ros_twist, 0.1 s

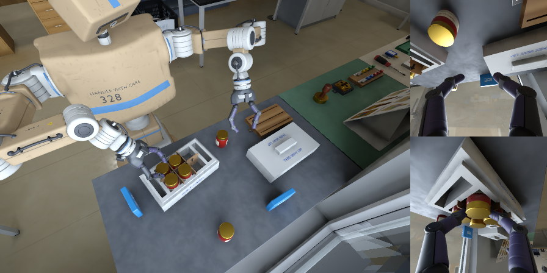R 407 -5 95, 32 46 -83, -83 56 0, 40, tips 0 -29 146, 0 27 146. L 437 332 149, 55 -15 -82, 27 96 0, 55, tips 0 36 146, 0 -35 146. Base. Camera 750 -44 741, -49 31 -82, 51 86 2

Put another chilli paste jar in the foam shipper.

right_twist: {linear: {x: 0.000, y: 0.000, z: 0.000}, angular: {x: 0.00, y: 0.00, z: 0.00}}
right_gripper: {position: 0.024}
right_thumb: {thumb_x: 0.000, thumb_y: -0.035, thumb_z: 0.010}
right_index: {index_x: 0.000, index_y: 0.051, index_z: 0.015}
left_twist: {linear: {x: 0.000, y: 0.000, z: 0.000}, angular: {x: 0.00, y: 0.00, z: 0.00}}
left_gripper: {position: 0.056}
left_thumb: {thumb_x: 0.000, thumb_y: 0.009, thumb_z: 0.000}
left_index: {index_x: 0.000, index_y: 0.000, index_z: 0.000}
cmd_vel: {linear: {x: 0.000, y: 0.000}, angular: {z: 0.00}}
